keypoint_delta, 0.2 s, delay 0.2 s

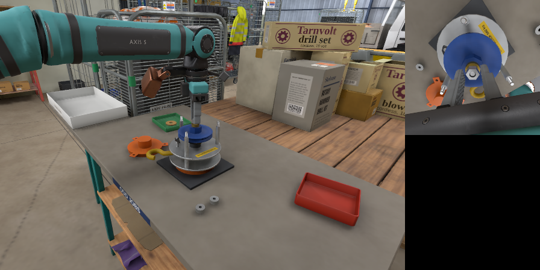R -16 275 694, 0 100 0, 26 0 -97, 27. Base. Camera 454, 1 43 90, 100 -2 0

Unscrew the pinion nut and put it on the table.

R500503500543499490457499509 B500500500
